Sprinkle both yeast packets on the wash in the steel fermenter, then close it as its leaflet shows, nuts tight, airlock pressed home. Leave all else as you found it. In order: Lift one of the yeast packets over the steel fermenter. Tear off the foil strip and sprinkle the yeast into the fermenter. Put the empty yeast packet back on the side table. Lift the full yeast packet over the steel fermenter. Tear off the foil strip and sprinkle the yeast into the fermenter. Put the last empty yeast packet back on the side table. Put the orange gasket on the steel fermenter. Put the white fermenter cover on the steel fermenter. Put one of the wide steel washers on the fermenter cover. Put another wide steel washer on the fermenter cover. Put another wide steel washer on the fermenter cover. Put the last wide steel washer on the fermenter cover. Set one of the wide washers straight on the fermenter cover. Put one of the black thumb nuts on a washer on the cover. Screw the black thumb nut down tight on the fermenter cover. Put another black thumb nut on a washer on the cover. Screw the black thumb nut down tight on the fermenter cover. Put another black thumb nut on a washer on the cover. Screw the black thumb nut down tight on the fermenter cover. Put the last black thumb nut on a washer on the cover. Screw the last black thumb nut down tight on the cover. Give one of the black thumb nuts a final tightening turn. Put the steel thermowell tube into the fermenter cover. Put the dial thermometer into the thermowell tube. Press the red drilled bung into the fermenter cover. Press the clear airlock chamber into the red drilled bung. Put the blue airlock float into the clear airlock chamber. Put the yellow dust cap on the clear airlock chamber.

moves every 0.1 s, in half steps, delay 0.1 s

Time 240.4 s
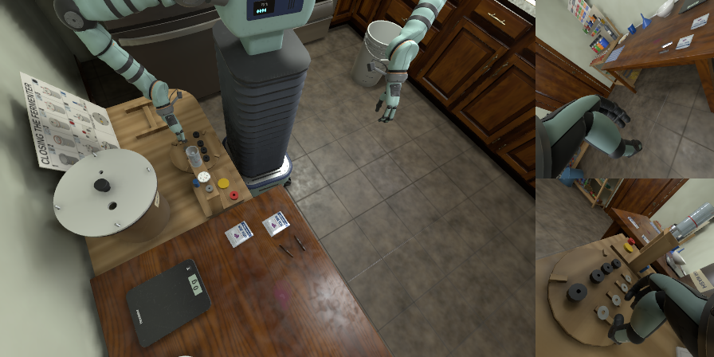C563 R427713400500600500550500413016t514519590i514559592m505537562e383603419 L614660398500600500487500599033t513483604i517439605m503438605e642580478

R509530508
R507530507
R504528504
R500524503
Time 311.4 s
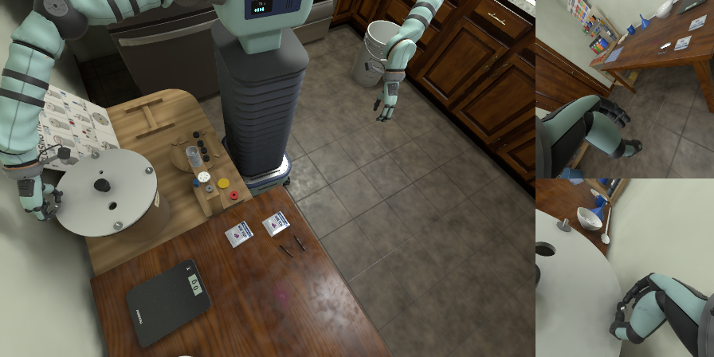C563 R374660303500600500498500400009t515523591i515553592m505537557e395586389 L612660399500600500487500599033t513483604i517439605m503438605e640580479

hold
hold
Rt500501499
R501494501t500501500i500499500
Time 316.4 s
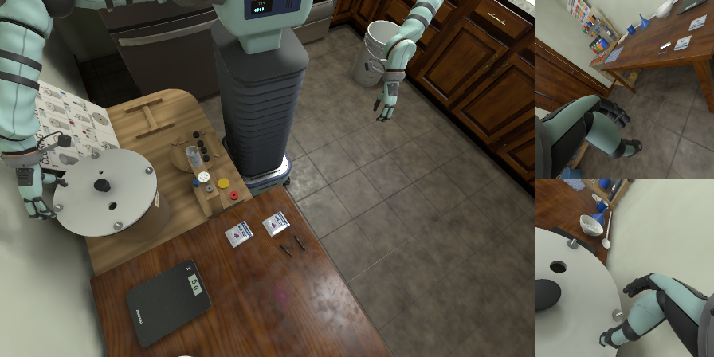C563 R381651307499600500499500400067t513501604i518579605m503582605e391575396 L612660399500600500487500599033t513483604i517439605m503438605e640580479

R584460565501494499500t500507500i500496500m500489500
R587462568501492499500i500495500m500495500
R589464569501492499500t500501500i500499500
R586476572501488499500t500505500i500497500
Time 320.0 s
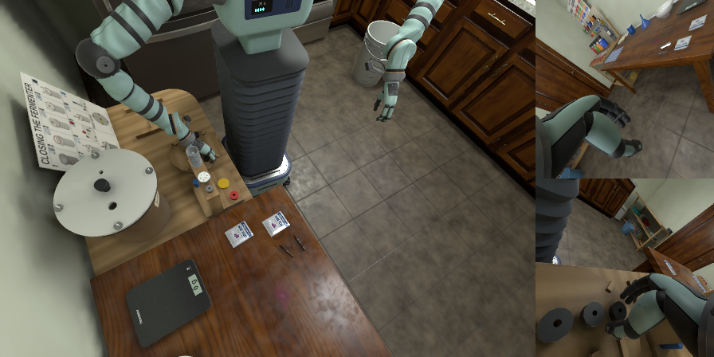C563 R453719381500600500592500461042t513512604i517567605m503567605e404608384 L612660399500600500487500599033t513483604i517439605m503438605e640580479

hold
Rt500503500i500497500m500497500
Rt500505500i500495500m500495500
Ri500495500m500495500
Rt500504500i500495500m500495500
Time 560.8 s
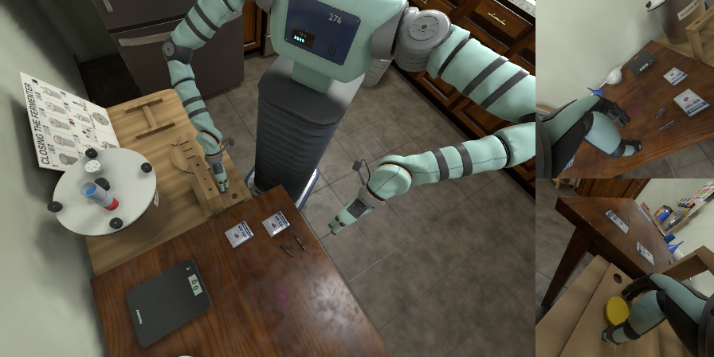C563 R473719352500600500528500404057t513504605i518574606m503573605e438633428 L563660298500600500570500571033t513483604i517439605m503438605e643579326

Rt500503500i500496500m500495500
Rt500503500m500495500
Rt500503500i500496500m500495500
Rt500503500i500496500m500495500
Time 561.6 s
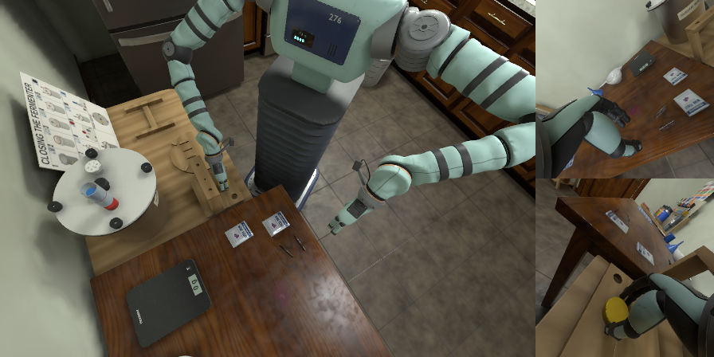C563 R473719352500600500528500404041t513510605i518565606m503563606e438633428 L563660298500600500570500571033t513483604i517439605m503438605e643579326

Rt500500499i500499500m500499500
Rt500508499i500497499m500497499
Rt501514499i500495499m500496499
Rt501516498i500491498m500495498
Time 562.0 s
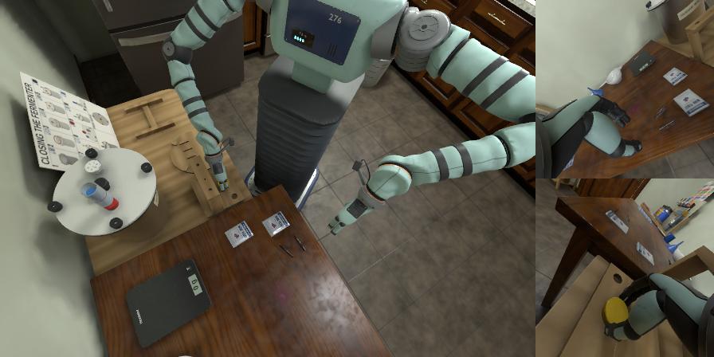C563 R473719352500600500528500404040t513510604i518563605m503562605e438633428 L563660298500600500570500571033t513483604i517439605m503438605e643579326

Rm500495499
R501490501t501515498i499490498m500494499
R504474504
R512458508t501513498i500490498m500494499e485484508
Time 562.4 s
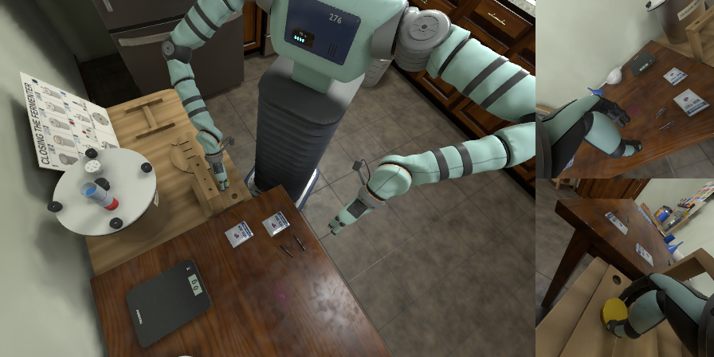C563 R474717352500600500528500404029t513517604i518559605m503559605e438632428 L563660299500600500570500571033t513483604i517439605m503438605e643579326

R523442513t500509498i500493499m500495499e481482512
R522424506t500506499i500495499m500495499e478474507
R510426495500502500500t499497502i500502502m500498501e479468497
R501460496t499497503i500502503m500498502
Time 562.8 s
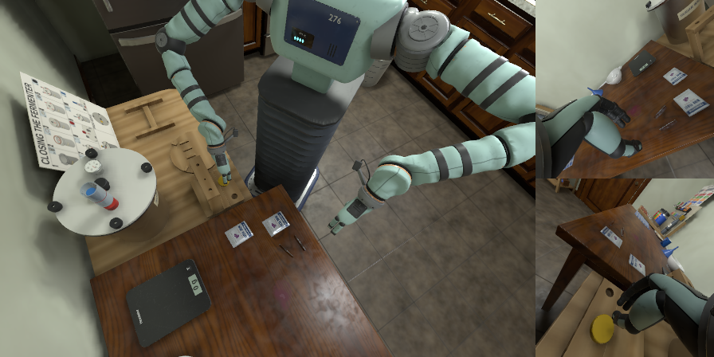C563 R477702353500600500527500404010t513528602i517550603m503552604e433626430 L563660299500600500570500571033t513483604i517439605m503438605e643579326

Rt499498502i500501502m500498501
R499498501t500502501i500496501m500496501
Rt500505500i500493500m500495500
Rt500505500i500493500m500495500
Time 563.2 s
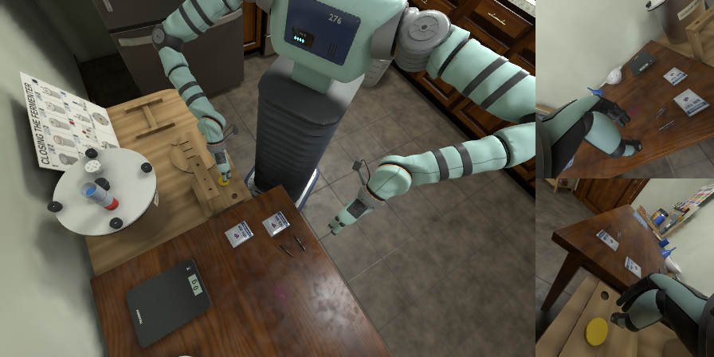C563 R477701353500600500527500404009t513527605i517549606m503549606e432625430 L563660298500600500570500571033t513483604i517439605m503438605e643579326

Rt500505500i500492499m500494500
Rt500499500i500501500m500504500
R499504504500502500500t500492500i500512499m500511500
R496512504500504500500t500486500i500520500m500517500
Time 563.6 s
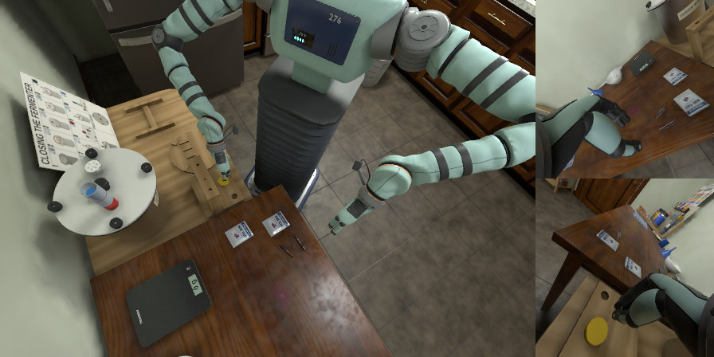C563 R477701353500600500527500404003t513530605i517545606m503547605e432625430 L563660299500600500570500571033t513483604i517439605m503438605e643579326

R495514503500506500500t500482500i500521500m500518500
R496512504t500481500i500519500m500518500
R495512506499504501500t500484500i500514500m500515500
R493512505499506501500
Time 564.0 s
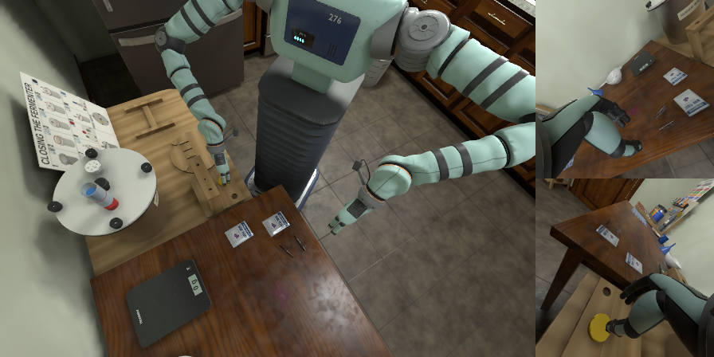C563 R476705354500600501524501403046t513510605i517569606m503569606e434628431 L563660298500600500570500571033t513483604i517439605m503438605e643579326

R496514504500506500500
R496514504500504500500
R493512505500504500500
R495512506500506500500
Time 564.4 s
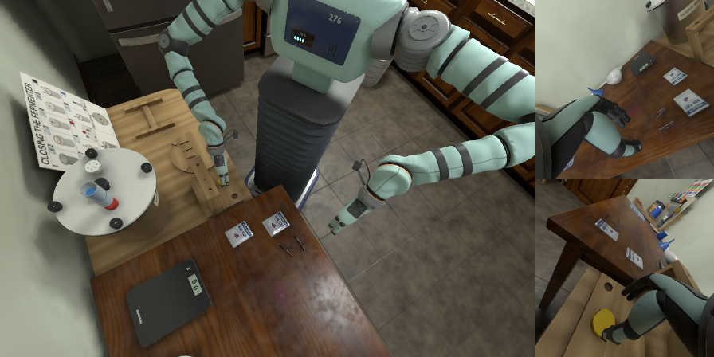C563 R475708354500600501519501402060t513503605i518575606m503575606e435631433 L563660298500600500570500571033t513483604i517439605m503438605e643579326

R496512504
R495512503497504500500
R496514504499506499500
R496512504500504500500
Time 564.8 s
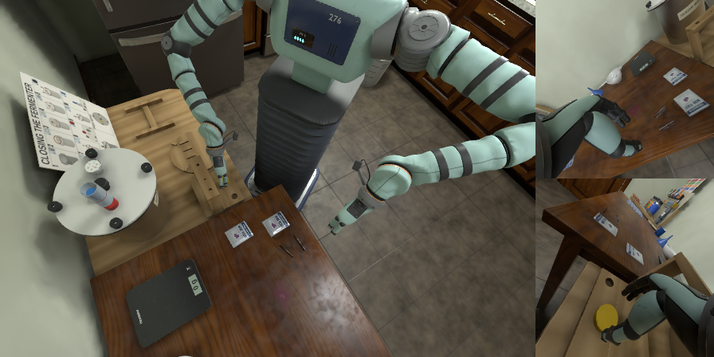C563 R474712355501600500515500401060t513503605i518575606m503575606e437633435 L563660298500600500570500571033t513483604i517439605m503438605e643579326

R497506503
R499500504500502500500
hold
hold
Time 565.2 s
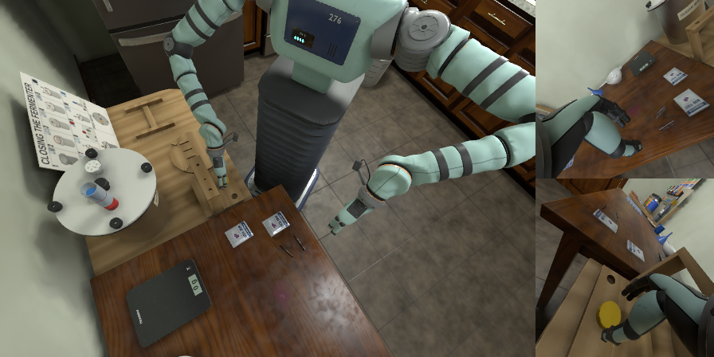C563 R473713355500600500514500401060t513503605i518575606m503575606e438634435 L563660298500600500570500571033t513483604i517439605m503438605e643579326

R500510500
R500524500
R500528503
R500524503
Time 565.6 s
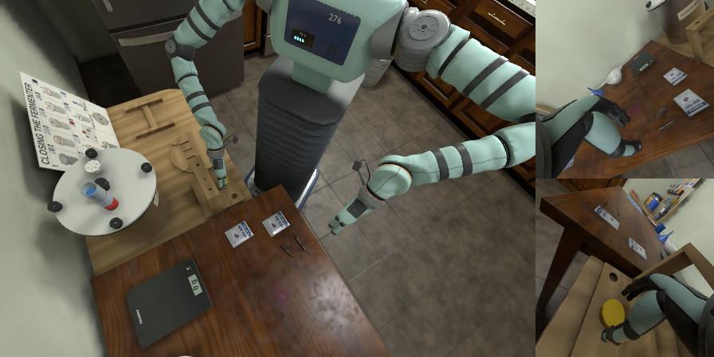C563 R473717355500600500514500401060t513503605i518575606m503575606e439635434 L563660299500600500570500571033t513483604i517439605m503438605e643579326

R500512503
hold
hold
hold
Rt500504500i500497500m500495500
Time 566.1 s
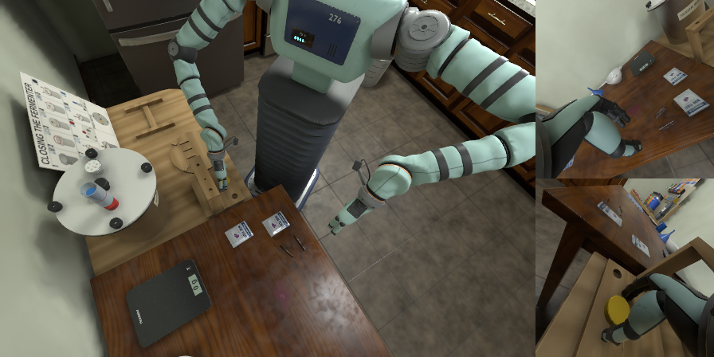C563 R473719355500600500514500401060t513503605i518575606m503576606e441637434 L563660299500600500570500571033t513483604i517439605m503438605e643579326

hold
Rt500504500m500495500
Rt500504500i500497500m500495500
Rt500504500m500495500
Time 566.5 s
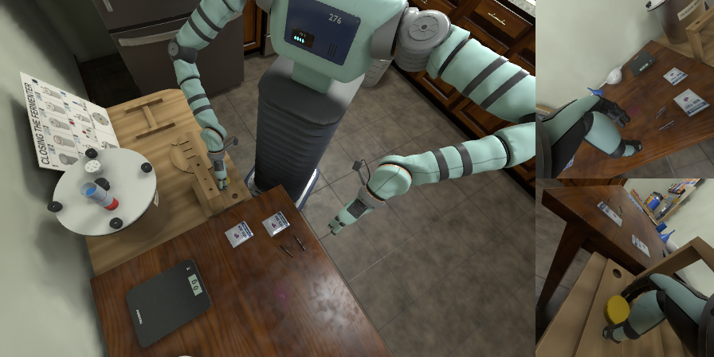C563 R473719355500600500514500401052t513506605i517572606m503570606e441637434 L563660298500600500570500571033t513483604i517439605m503438605e643579326

Rt500504500i500497500m500494500
Rt500504500i500497500m500494500
Rt500504500i500497500m500494500
Rt500504500i500496500m500497500
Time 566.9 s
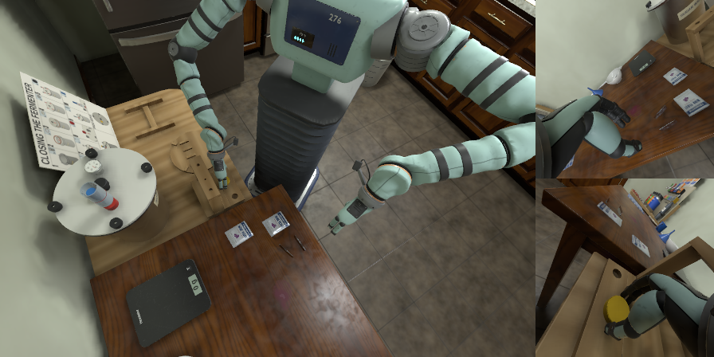C563 R473719355500600500514500401043t513510605i517569606m503564606e441637434 L563660298500600500570500571033t513483604i517439605m503438605e643579326

Rt500499500i500495500m500500499
Ri500494499
Ri500494499
Rt500505500i500498500m500498500
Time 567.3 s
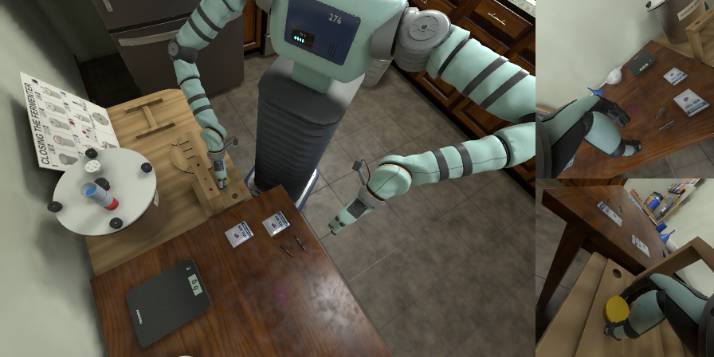C563 R473719355500600500514500401042t513509605i517564605m503564605e441637434 L563660298500600500570500571033t513483604i517439605m503438605e643579326

Rt500512499i500496500m500496500
Rt501517498i500493499m500495499
Ri500491498
R501490501t501515498i500489498m500493499
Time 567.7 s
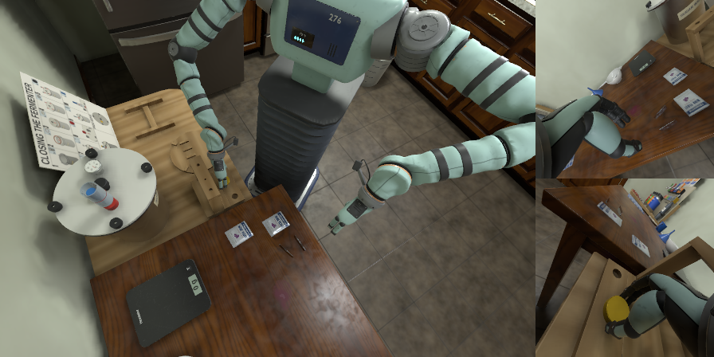C563 R473719355500600500514500401039t513512605i518564606m503563605e441637434 L563660298500600500570500571033t513483604i517439605m503438605e643579326

R501480501
R506470505
R516464512
R522468514
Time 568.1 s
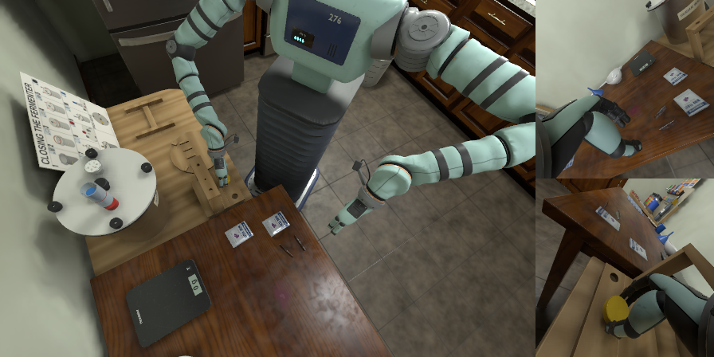C563 R474715356500600500514500401038t513512605i518563605m503562606e439636435 L563660298500600500570500571033t513483604i517439605m503438605e643579326

R521476513
R513484509
hold
hold
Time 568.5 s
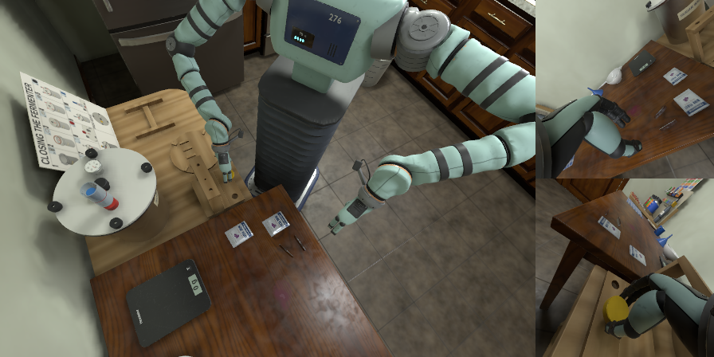C563 R478711358500600500514500401038t513512605i518563605m503562606e439636438 L563660299500600500570500571033t513483604i517439605m503438605e643579326

hold
R500480497500498500500
R499460489500496500500
R498442482500496500500e476464476
R497422473500494500500
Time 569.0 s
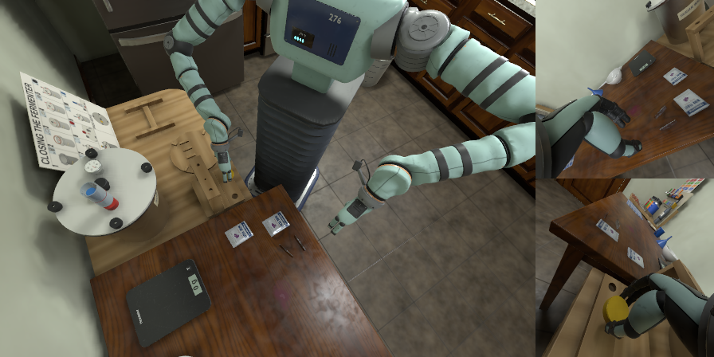C563 R478707356500600500516500401038t513512605i518563605m503562606e437634436 L563660299500600500570500571033t513483604i517439605m503438605e643579326

R496408469500492500500
R494400468500492500500
R491396465500494500500
R485398463500496500500
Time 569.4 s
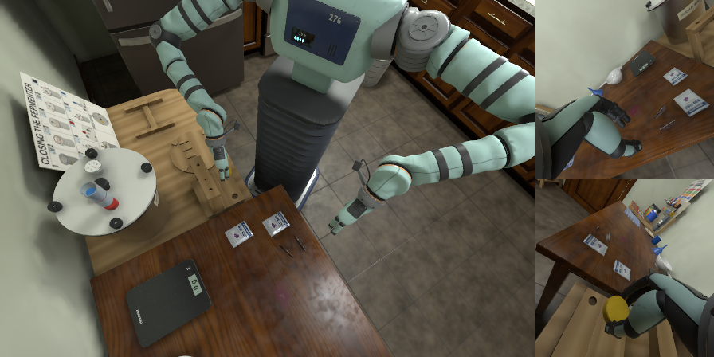C563 R477688350500600500521500402038t513512605i518563605m503562606e430622430 L563660298500600500570500571033t513483604i517439605m503438605e643579326

R471402460
R461406460500502500500
R451414459500508500500
R438422458500512500500
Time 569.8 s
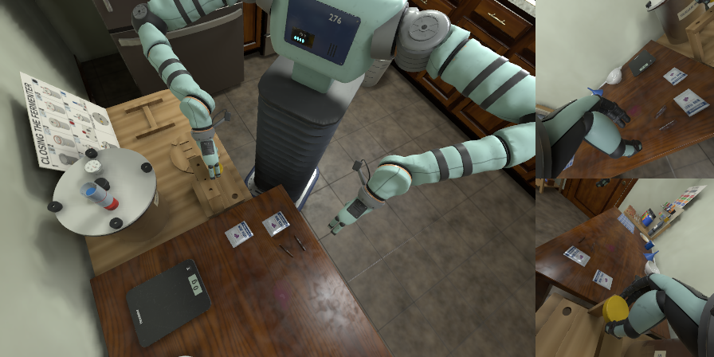C563 R470664339500600500521500402038t513512605i518563605m503562606e425604423 L563660298500600500570500571033t513483604i517439605m503438605e643579326

R430428458500514500500
R421436459500516500500i499491498m501494497
R418442459500518500500
R416444459499520501500
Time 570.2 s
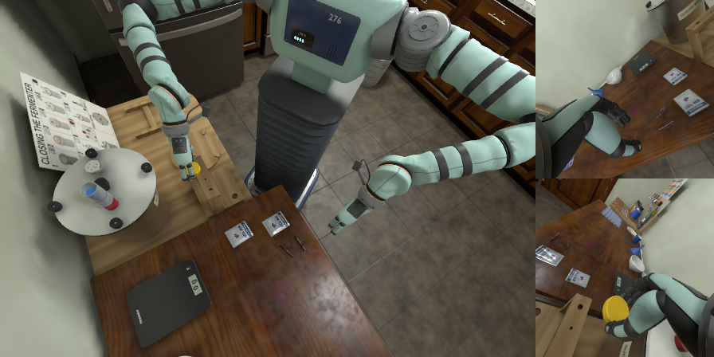C563 R454650330500600501510501400038t513511605i518563605m503561605e424594420 L563660298500600500570500571033t513483604i517439605m503438605e643579326

R417444461499522501500
R417444461499522501500
R416444459499520501500
R416446459499520501500
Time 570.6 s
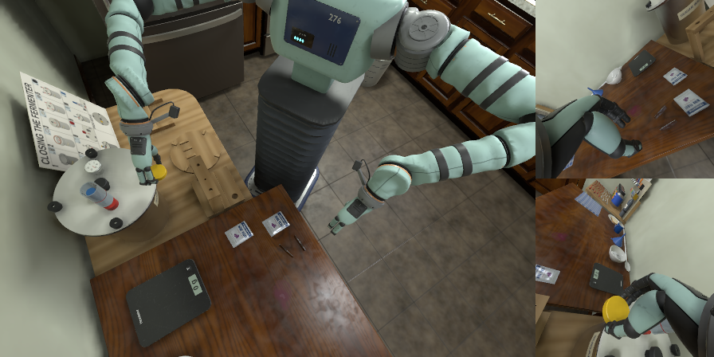C563 R435638320500600501494501400038t513511605i517563605m503561605e425589415 L563660299500600500570500571033t513483604i517439605m503438605e643579326

R417446461499520501500
R419448462499520501500
R424452464499518501500
R436458469500516503500
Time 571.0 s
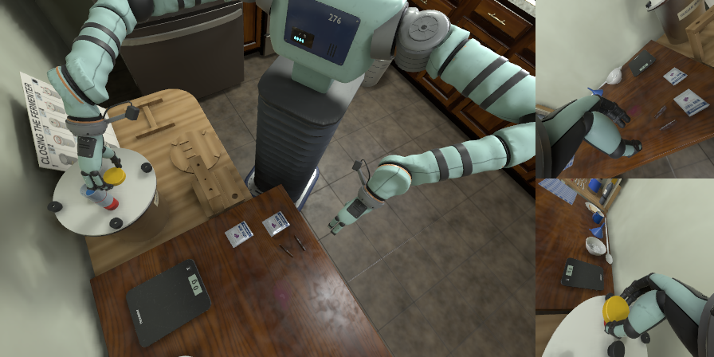C563 R419628312501600500481500402038t513511605i517563605m503561605e428586409 L563660298500600500570500571033t513483604i517439605m503438605e643579326

R454468480500512503500
R471478487499508501500
R486488495499504501500
hold
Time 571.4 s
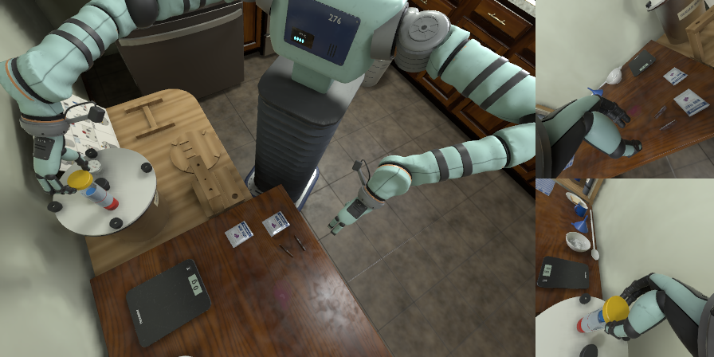C563 R408621306501600500472500404038t513511605i517563605m503561605e433583400 L563660298500600500570500571033t513483604i517439605m503438605e643579326

hold
hold
hold
hold
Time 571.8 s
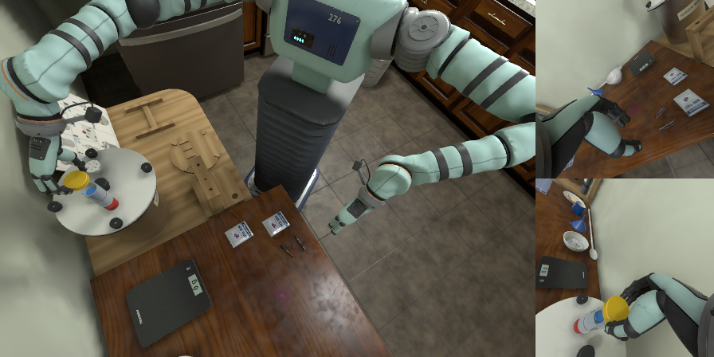C563 R407621306500600500471500404038t513511605i517563605m503561605e434582399 L563660299500600500570500571033t513483604i517439605m503438605e643579326

hold
R500510503
R500522503
R500530503
R500530503
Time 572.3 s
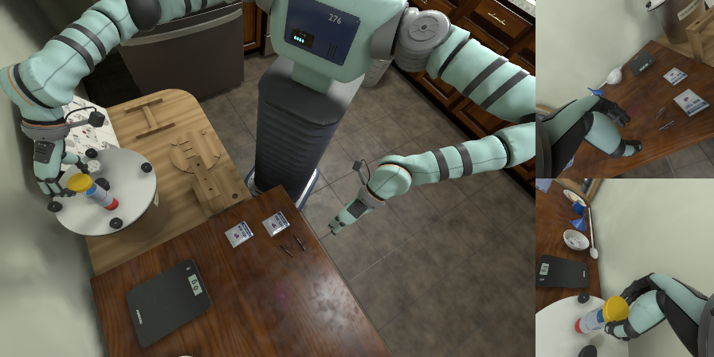C563 R407625306500600500472500404038t513511605i517563605m503561605e434584399 L563660298500600500570500571033t513483604i517439605m503438605e643579326

R500526503
R500520503
R500512503
R502508504
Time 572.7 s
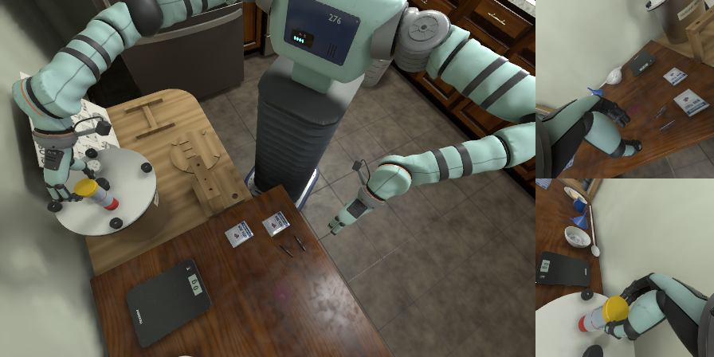C563 R407631306500600500471500404038t513511605i517563605m503561605e434587399 L563660298500600500570500571033t513483604i517439605m503438605e643579326

R502506504
R502508504
hold
hold
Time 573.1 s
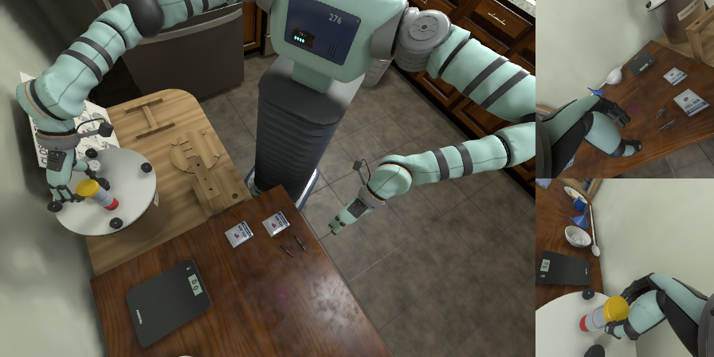C563 R407632306500600500472500404038t513511605i517563605m503562605e434588399 L563660299500600500570500571033t513483604i517439605m503438605e643579326

hold
R497504503500510500500e500492500
R499504504500520500500
R499502504500524500500
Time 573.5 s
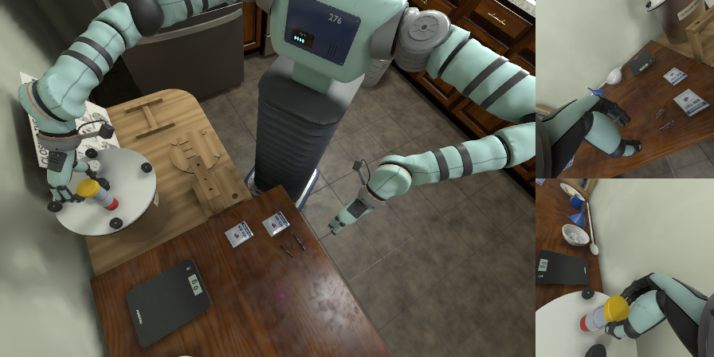C563 R407632306500600500467500406038t513511605i518563605m503562605e434587399 L563660299500600500570500571033t513483604i517439605m503438605e643579326

R499502504499524501500
R500498503499522501500
R500496503500520500500
R502494504500514500500
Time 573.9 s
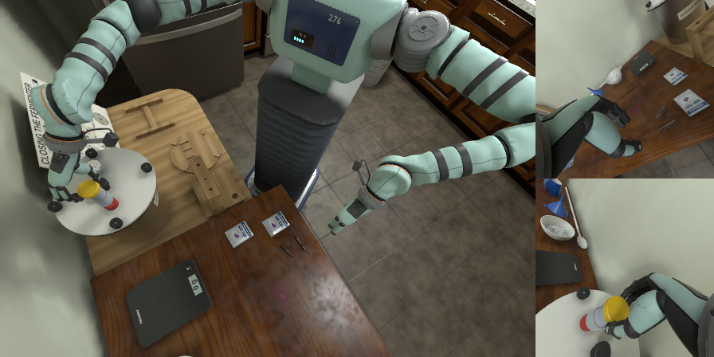C563 R407633306500600500451500413038t513511605i517563605m504561604e434586399 L562660298500600500570500571033t513483604i517439605m503438605e643579326

hold
hold
hold
Rt500508499i500496500m500497500
Rt500501500i500500501m500499500
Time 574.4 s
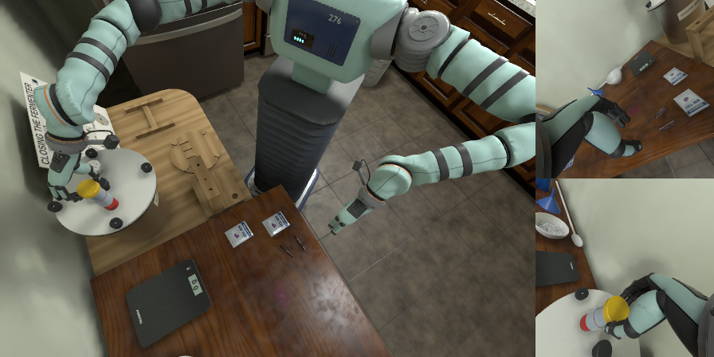C563 R407633306500600500447500415038t513511605i517563605m503561604e434585399 L563660298500600500570500571033t513483604i517439605m503438605e643579326

Rt500499500i500501500m500501500
Rt500498500i500501499m500501499
Rt500498500i500502500m500502500
Rt500498500i500503500m500503500
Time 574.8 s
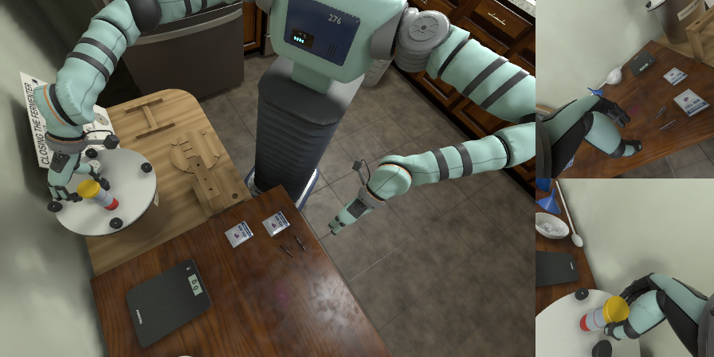C563 R407633306500600500447500415042t513509605i518565605m503563604e434585399 L563660298500600500570500571033t513483604i517439605m503438605e643579326

Rt500497500i500505500m500507501
Rt500499500
Ri500503500
hold
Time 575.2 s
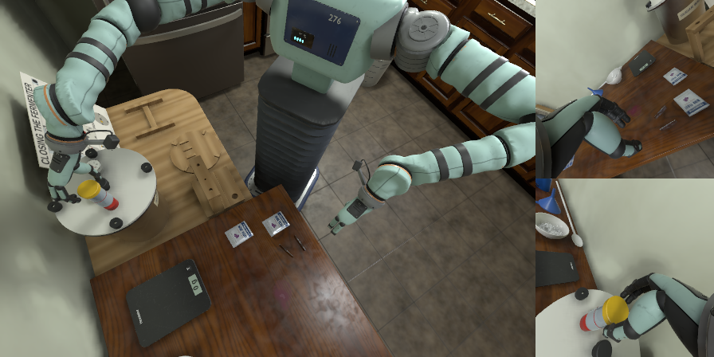C563 R407633306500600500447500415050t513507605i518570605m503570605e434585399 L563660298500600500570500571033t513483604i517439605m503438605e643579326

R500494503t500501500m500501500
R503486503
R504480504
R504480504
